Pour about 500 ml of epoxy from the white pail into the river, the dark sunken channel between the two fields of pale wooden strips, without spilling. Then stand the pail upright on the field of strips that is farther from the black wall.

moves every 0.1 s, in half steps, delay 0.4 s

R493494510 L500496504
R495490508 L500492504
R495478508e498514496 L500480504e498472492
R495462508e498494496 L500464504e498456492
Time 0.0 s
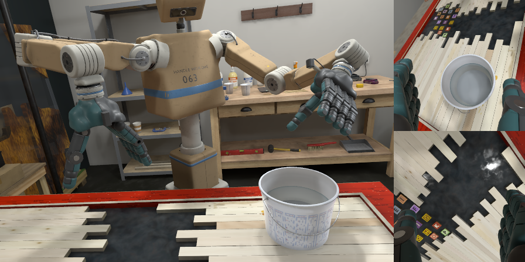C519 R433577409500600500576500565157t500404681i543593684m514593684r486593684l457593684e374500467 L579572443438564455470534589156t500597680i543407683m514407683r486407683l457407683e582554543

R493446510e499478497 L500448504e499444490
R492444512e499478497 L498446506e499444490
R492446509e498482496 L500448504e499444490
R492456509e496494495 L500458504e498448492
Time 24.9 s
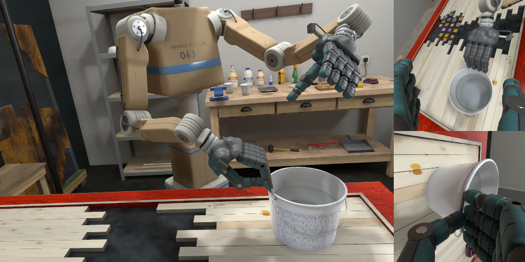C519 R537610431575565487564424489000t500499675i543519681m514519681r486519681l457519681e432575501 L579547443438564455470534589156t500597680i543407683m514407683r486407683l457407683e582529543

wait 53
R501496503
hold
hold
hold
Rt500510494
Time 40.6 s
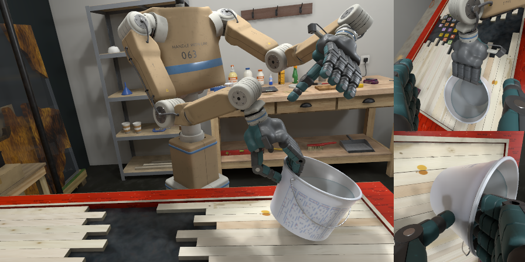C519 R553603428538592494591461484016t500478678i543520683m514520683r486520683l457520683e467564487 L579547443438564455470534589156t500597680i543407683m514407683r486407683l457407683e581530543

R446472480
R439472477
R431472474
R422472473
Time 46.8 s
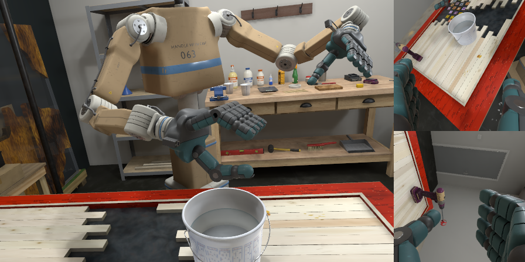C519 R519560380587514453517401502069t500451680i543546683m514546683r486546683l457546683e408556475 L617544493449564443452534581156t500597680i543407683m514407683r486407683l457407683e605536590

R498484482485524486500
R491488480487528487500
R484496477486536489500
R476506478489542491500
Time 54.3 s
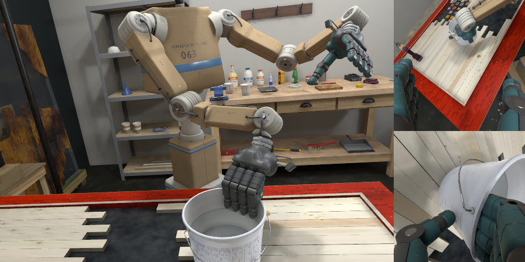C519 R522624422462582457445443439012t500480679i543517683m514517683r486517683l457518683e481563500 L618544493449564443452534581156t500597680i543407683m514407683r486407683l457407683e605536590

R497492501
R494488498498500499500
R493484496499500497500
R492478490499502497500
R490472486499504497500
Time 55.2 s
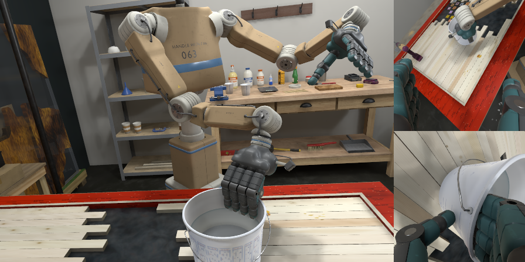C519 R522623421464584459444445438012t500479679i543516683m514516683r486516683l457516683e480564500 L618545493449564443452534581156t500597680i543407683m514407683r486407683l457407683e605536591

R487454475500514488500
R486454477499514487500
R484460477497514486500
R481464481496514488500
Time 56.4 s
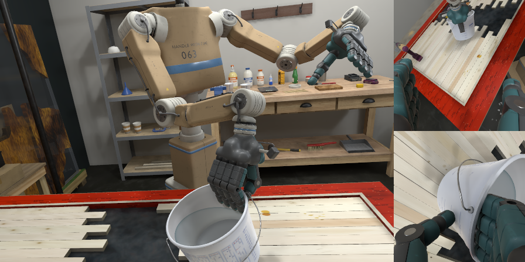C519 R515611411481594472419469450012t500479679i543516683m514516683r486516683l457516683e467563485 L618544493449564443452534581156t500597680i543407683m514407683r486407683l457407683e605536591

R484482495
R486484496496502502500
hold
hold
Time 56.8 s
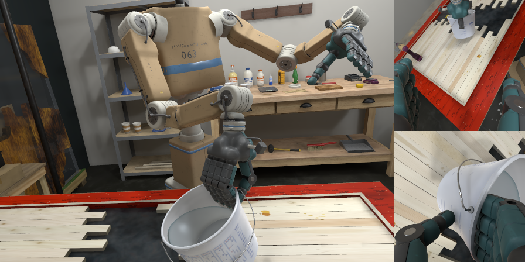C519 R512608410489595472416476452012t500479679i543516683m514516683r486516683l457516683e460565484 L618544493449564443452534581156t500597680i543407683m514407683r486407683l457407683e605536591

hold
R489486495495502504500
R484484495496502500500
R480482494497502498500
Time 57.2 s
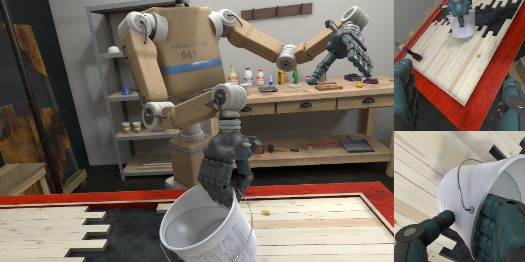C519 R511607410491596473415479452012t500479679i543516683m514516683r486516683l457516683e458565484 L618544493449564443452534581156t500597680i543407683m514407683r486407683l457407683e605536591

R477482495498502496500
R476482494497502493500
R474482495497502493500
R474482495499502494500
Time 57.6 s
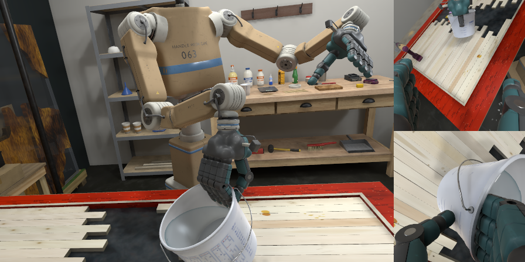C519 R510607410493596473415480451012t500479679i543516683m514516683r486516683l457516683e456565483 L618545493449564443452534581156t500597680i543407683m514407683r486407683l457407683e605536591

R477482495499502494500
R477484495499502494500
R479484496498502496500
R481486497498502496500
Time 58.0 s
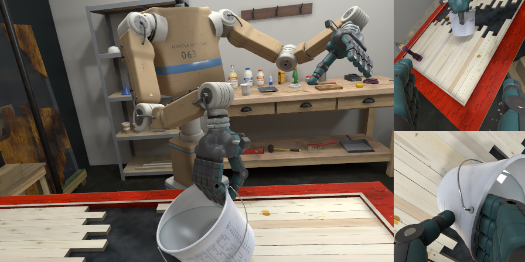C519 R507605410500597475414487451012t500479679i543516683m514516683r486516683l457516683e449565481 L618544493449564443452534581156t500597680i543407683m514407683r486407683l457407683e605536591

R482486498498500496500
R483486496498500499500
R485488497498502499500
R485488497498502499500
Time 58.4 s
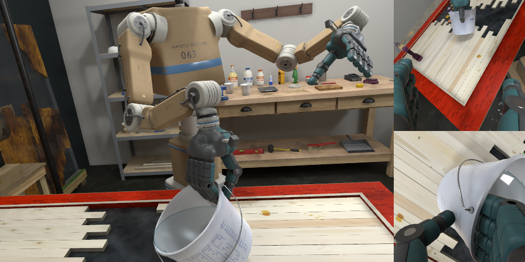C519 R503603409507597476413494451012t500479679i543516683m514516683r486516683l457516683e441565479 L618544493449564443452534581156t500597680i543407683m514407683r486407683l457407683e605536591

R487488499497500498500
R487488499497500498500
R487488499
R489492498497502501500
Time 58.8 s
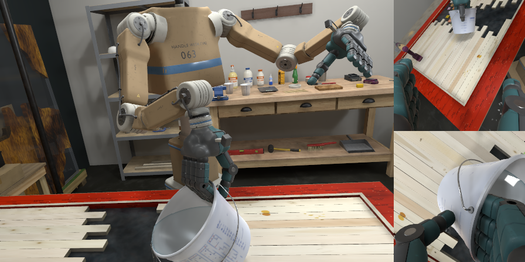C519 R501603409512597477413499451012t500479679i543516683m514516683r486516683l457516683e436564478 L618544493449564443452534581156t500597680i543407683m514407683r486407683l457407683e605536591

R491492496497502501500
R489492498
R491494499497500501500
R491494499
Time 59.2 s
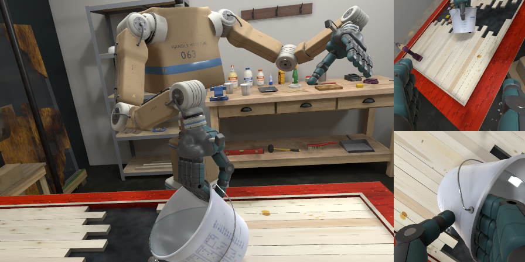C519 R499602409515596478413502451012t500479679i543516683m514516683r486516683l457516683e432564478 L617544493449564443452534581156t500597680i543407683m514407683r486407683l457407683e605536591

R491492499
R492492497496502502500
hold
hold
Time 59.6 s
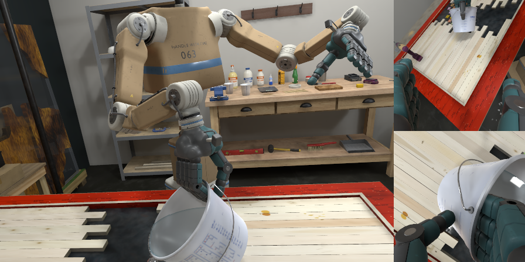C519 R499602408517596478413504451012t500479678i543516683m514516683r486516683l457516683e429563477 L618544493449564443452534581156t500597680i543407683m514407683r486407683l457407683e605536591

R493494500496500502500
hold
hold
Rt500520492l500490496
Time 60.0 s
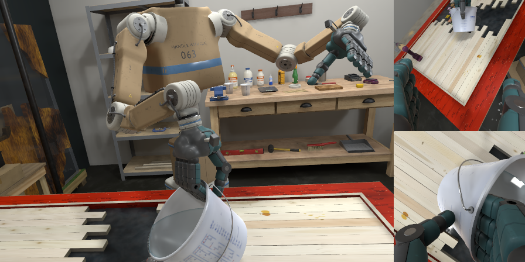C519 R498602408518596478413505452012t500479678i543516683m514516683r486516683l457516683e428563477 L618544493449564443452534581156t500597680i543407683m514407683r486407683l457407683e605536591

hold
R497494501
hold
hold
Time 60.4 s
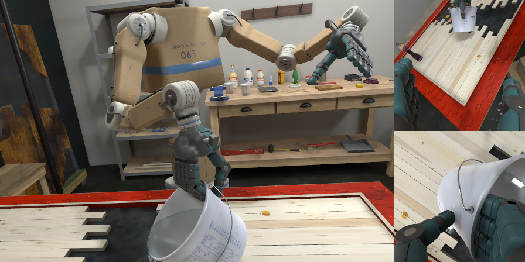C519 R497602408518596478413506451012t500479678i543516683m514516683r486516683l457516683e427563477 L617544493449564443452534581156t500597680i543407683m514407683r486407683l457407683e605536591

R497494501
R499494502497500505500
hold
hold
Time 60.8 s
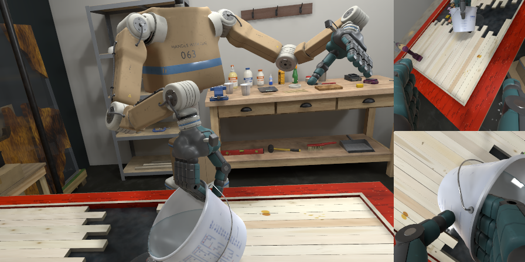C519 R498602408518596478413505451012t500479678i543516683m514516683r486516683l457516683e428563477 L618544493449564443452534581156t500597680i543407683m514407683r486407683l457407683e605536591

hold
hold
hold
hold
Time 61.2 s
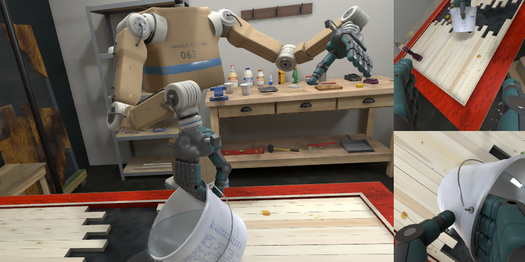C519 R498602408517596478413505451012t500479678i543516683m514516683r486516683l457516683e429563477 L618544493449564443452534581156t500597680i543407683m514407683r486407683l457407683e605536591

R500494500
R503494502497500505500
R508496503496500509500
R512498503495500511500
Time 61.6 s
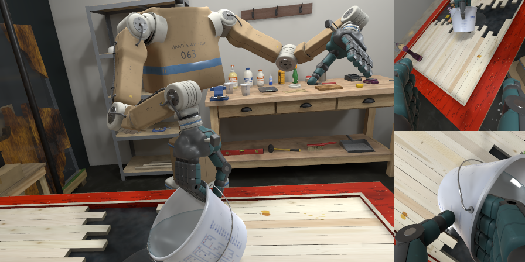C519 R498602408517596478413504451012t500479678i543516683m514516683r486516683l457516683e429563477 L618544493449564443452534581156t500597680i543407683m514407683r486407683l457407683e605536591

R514498504495500511500
R514498504494502513500
R517500504493502515500
R518502505494500517500
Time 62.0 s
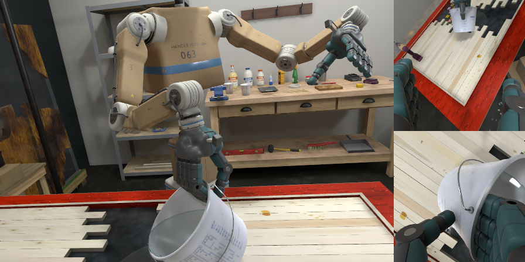C519 R499602408515596478413502451012t500479678i543516683m514516683r486516683l457516683e431563477 L617544493449564443452534581156t500597680i543407683m514407683r486407683l457407683e605536591

R518504505492500519500
R518504505492502519500
R517504504494502517500
R513502501492502516500
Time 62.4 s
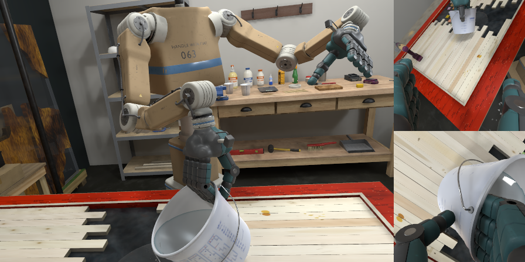C519 R503603409508597476413495452012t500479678i543516683m514516683r486516683l457516683e440565479 L618544493449564443452534581156t500597680i543407683m514407683r486407683l457407683e605536591

R506500502493502515500
R503498502493500510500
R502492501495500508500
R502490501
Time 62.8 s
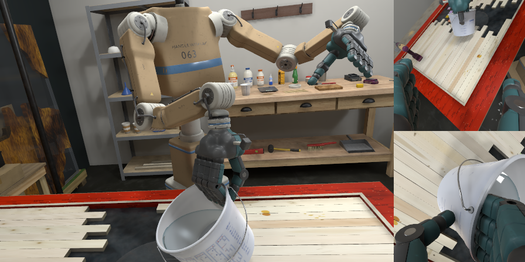C519 R508606409497597475414485452012t500479679i543516683m514516683r486516683l457516683e452565481 L618545493449564443452534581156t500597680i543407683m514407683r486407683l457407683e605536591

hold
hold
R496488500
hold
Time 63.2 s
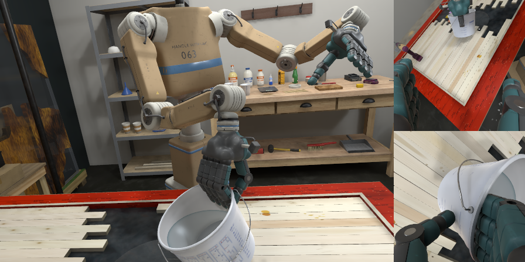C519 R510607410490596473415478452012t500479679i543516683m514516683r486516683l457516683e457565483 L618544493449564443452534581156t500597680i543407683m514407683r486407683l457407683e605536591

hold
hold
Rt500519493i500490496
hold
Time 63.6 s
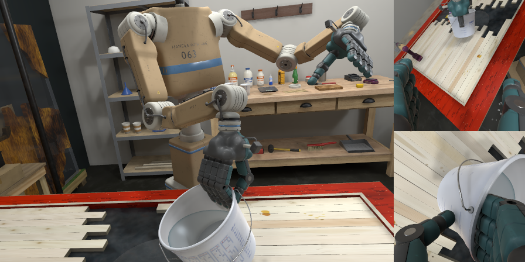C519 R510607410490596473415478452012t500479679i543516683m514516683r486516683l457516683e458565483 L618544493449564443452534581156t500597680i543407683m514407683r486407683l457407683e605536591

hold
hold
hold
R489488498494502501500
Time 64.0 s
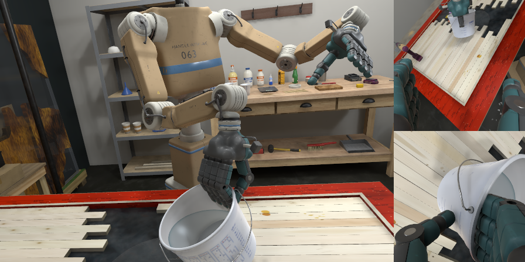C519 R510607410491596473415478452012t500479679i543516683m514516683r486516683l457516683e458565483 L618544493449564443452534581156t500597680i543407683m514407683r486407683l457407683e605536591

R485484497497502498500
R479482496499502494500
R474480495498500492500
R472480496499500490500
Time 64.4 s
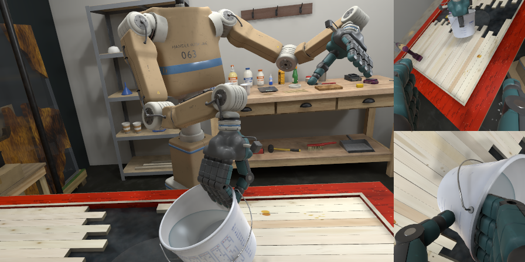C519 R510607410491596473415478452012t500479679i543516683m514516683r486516683l457516683e458565483 L618544493449564443452534581156t500597680i543407683m514407683r486407683l457407683e605536591

R470480495500502488500
R470480495499502487500
R471482498500500488500
R473484497500500488500
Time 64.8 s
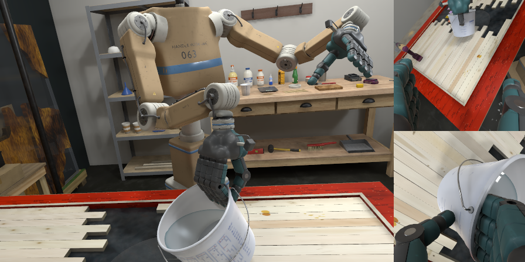C519 R508606410497597474414484452012t500479679i543516683m514516683r486516683l457516683e452565482 L618544493449564443452534581156t500597680i543407683m514407683r486407683l457407683e605536591

R476484496499500490500
R477486499500502493500
R479486499500502493500
R479488499499500494500
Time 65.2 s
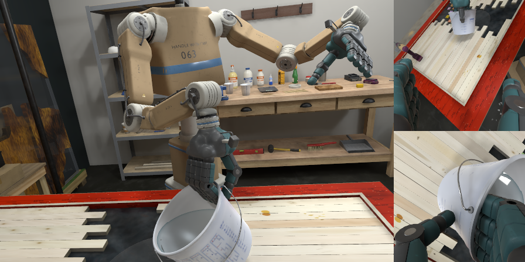C519 R503603409507597476413494451012t500479679i543516683m514516683r486516683l457516683e441565479 L618544493449564443452534581156t500597680i543407683m514407683r486407683l457407683e605536591

R481488500499500494500
R486490500
R488490500498500499500
R490492501498500499500
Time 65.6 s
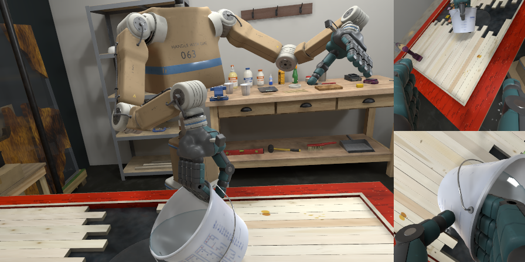C519 R499602408515596478413502451012t500479679i543516683m514516683r486516683l457516683e431563477 L618544493449564443452534581156t500597680i543407683m514407683r486407683l457407683e605536591

hold
R494492501497502501500
hold
hold
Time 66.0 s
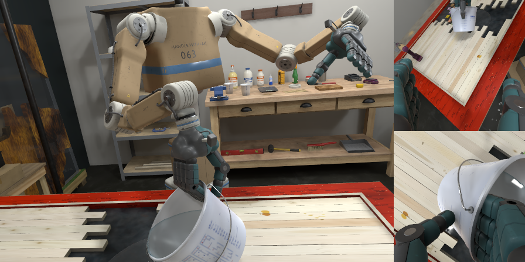C519 R497601408519596479413507451012t500479679i543516683m514516683r486516683l457516683e426562477 L617544493449564443452534581156t500597680i543407683m514407683r486407683l457407683e605536591

hold
hold
hold
hold
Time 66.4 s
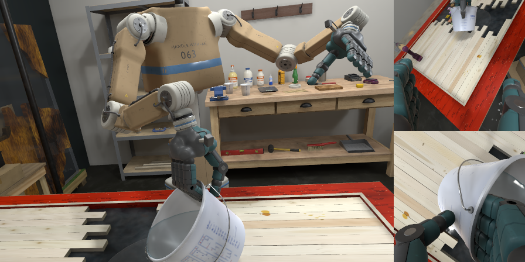C519 R496601408521595479413508452012t500479679i543516683m514516683r486516683l457516683e424562476 L617544493449564443452534581156t500597680i543407683m514407683r486407683l457407683e605536591

hold
hold
hold
hold
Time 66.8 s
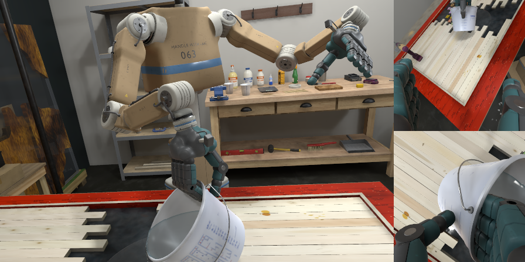C519 R496601408521595479413508452012t500479679i543516683m514516683r486516683l457516683e424562476 L617544493449564443452534581156t500597680i543407683m514407683r486407683l457407683e605536591

hold
R501494503497500505500
R505494503496500507500
R509496504496500509500
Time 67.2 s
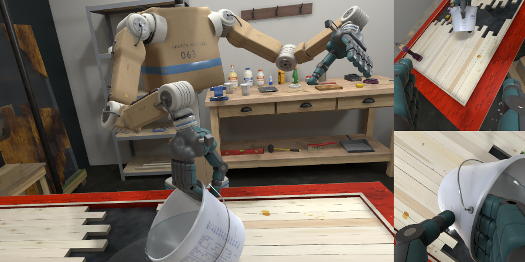C519 R496601408521596479413508452012t500479679i543516683m514516683r486516683l457516683e424562476 L617544493449564443452534581156t500597680i543407683m514407683r486407683l457407683e605536591

R514496504495500511500
R518500505496500514500
R523500505494500517500
R524502506492500519500
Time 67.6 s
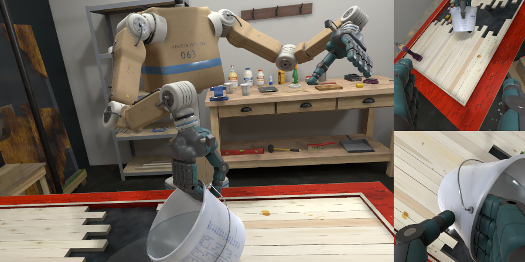C519 R497602408519596478413507452012t500479679i543516683m514516683r486516683l457516683e426562477 L617544493449564443452534581156t500597680i543407683m514407683r486407683l457407683e605536591

R524504506492500519500
R521504504492502519500
R519504503492502519500
R515504503492500519500
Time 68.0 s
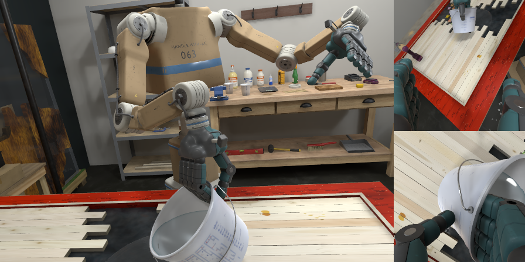C519 R501603408511597477413499452012t500479679i543516683m514516683r486516683l457516683e436564478 L618544493449564443452534581156t500597680i543407683m514407683r486407683l457407683e605536591

R512502503492500516500
R508500503492502512500
R506494502493500510500
R503492502495500508500
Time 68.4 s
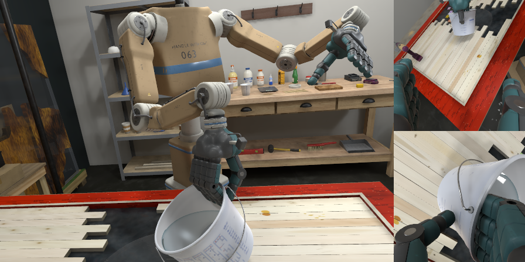C519 R507605409499597475413487452012t500479679i543516683m514516683r486516683l457516683e449565481 L618544493449564443452534581156t500597680i543407683m514407683r486407683l457407683e605536591

R502492501
hold
hold
Ri500489496l500489496
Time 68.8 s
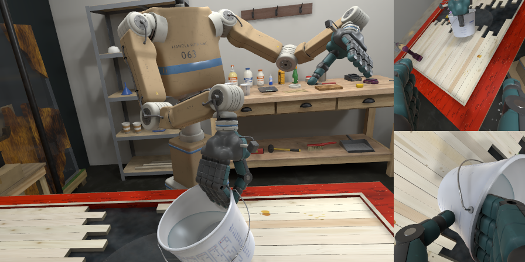C519 R510607410491596473415479452012t500479679i543516683m514516683r486516683l457516683e457565483 L618544493449564443452534581156t500597680i543407683m514407683r486407683l457407683e605536591

hold
hold
R494490498495502504500
hold
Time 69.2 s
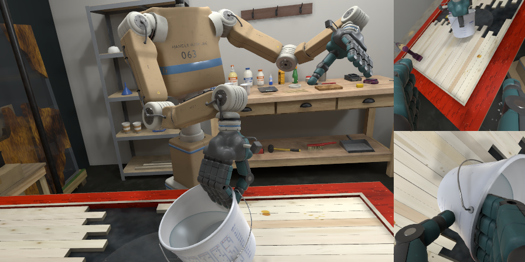C519 R510607410490596473415478452012t500479679i543516683m514516683r486516683l457516683e458565483 L618544493449564443452534581156t500597680i543407683m514407683r486407683l457407683e605536591

hold
hold
hold
hold
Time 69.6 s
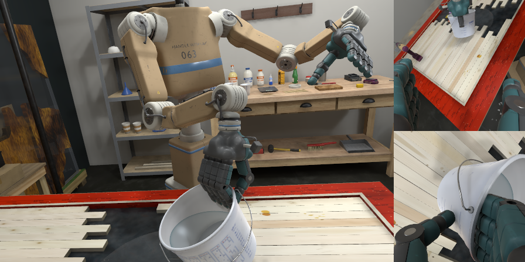C519 R510607410490596473415478452012t500479679i543516683m514516683r486516683l457516683e458565483 L618544493449564443452534581156t500597680i543407683m514407683r486407683l457407683e605536591

R494490501
hold
hold
hold
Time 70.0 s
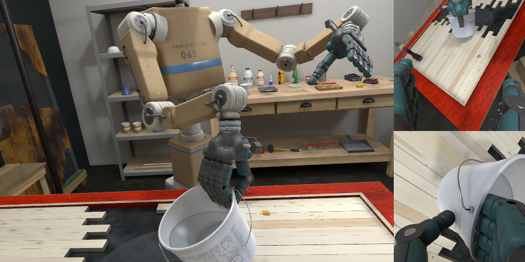C519 R510608410490596473415478452012t500479679i543516683m514516683r486516683l457516683e458565483 L618544493449564443452534581156t500597680i543407683m514407683r486407683l457407683e605536591

hold
hold
hold
R496490500
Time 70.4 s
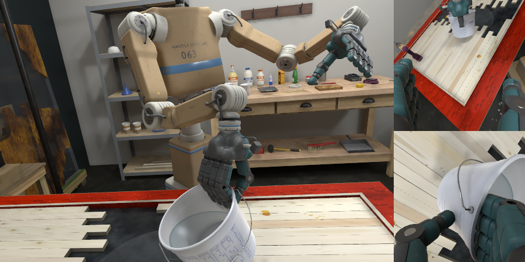C519 R510607410490596473415478452012t500479679i543516683m514516683r486516683l457516683e458565484 L618544493449564443452534581156t500597680i543407683m514407683r486407683l457407683e605536591

R498492499498500506500
R504492498499500509500
R507490493502500511500
R508488488504498512500
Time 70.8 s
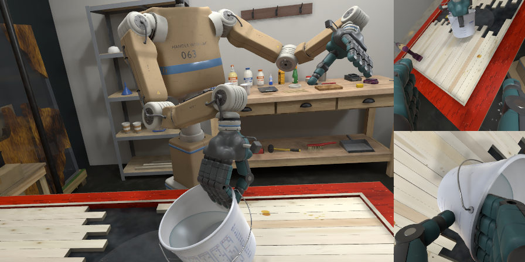C519 R510607410490596473415478452012t500479679i543516683m514516683r486516683l457516683e458565484 L618544493449564443452534581156t500597680i543407683m514407683r486407683l457407683e605536591

R508484484505498515500
R509478487504498517500
R510474488502498516500t500521491i500491496l500491496
R514470490499496516500
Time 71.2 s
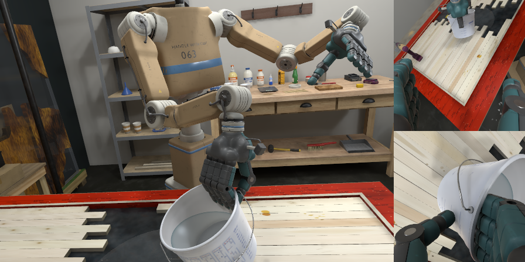C519 R512608409487596475416476451012t500479679i543516683m514516683r486516683l457516683e461563482 L618544493449564443452534581156t500597680i543407683m514407683r486407683l457407683e605536591

R516466494495492516500
R519464496493488515500
R522466500491484513500
R522468502490480512500
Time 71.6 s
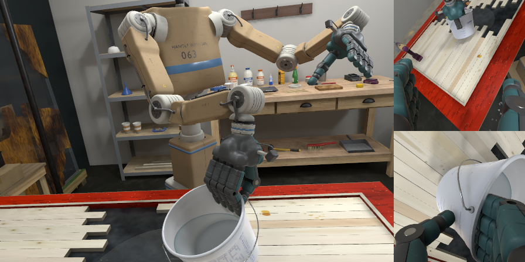C519 R514608406480596482419473447013t500479679i543517683m514517683r486517683l457517683e467557476 L618545492449564443452534581156t500597680i543407683m514407683r486407683l457407683e605536591

R522472502491478511500
R520474499488476511500
R518478498487474513500
R520480499485474512500
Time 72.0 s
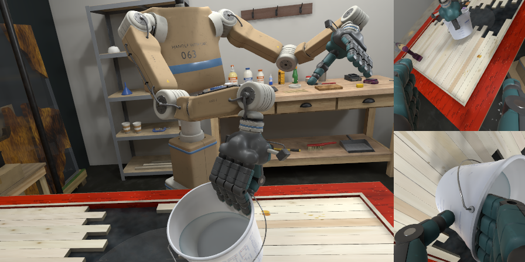C519 R518605404477596482426471440013t500478679i543517683m514517683r486517683l457517683e472553474 L617544492449564443452534581156t500597680i543407683m514407683r486407683l457407683e605536592

R520482499486474510500
R518482498487474508500
R516480498487476508500
R513482499488480507500
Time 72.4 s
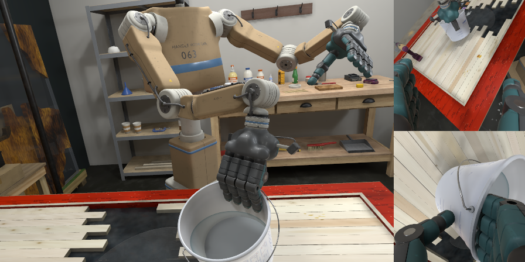C519 R522604403479595476438468428013t500478679i543517683m514517683r486517683l457517683e474553476 L618544493449564443452534581156t500597680i543407683m514407683r486407683l457407683e605536591

R510482499488484507500
R507484500488488507500
hold
R502480504485498505500
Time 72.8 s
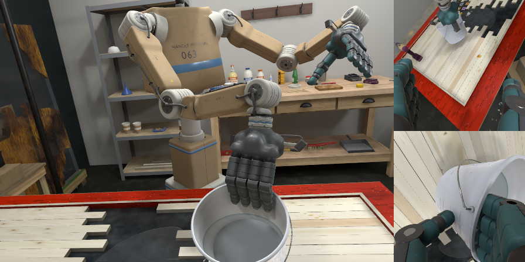C519 R526604402483594471454466418013t500478679i543517683m514517683r486517683l457517683e475554477 L618544492449564443452534581156t500597680i543407683m514407683r486407683l457407683e605536591

hold
hold
R499480502
R499480502485500505500
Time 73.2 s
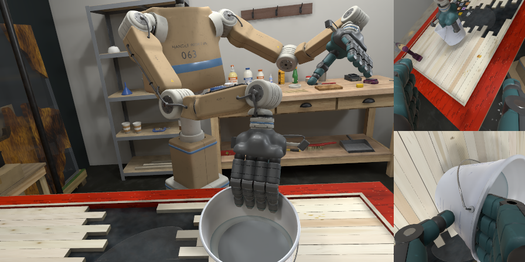C519 R528605401485594470462466414013t500478679i543517683m514517683r486517683l457517683e476554477 L618544492449564443452534581156t500597680i543407683m514407683r486407683l457407683e605536592

R499484502
R501490506
R501498510
R501502513
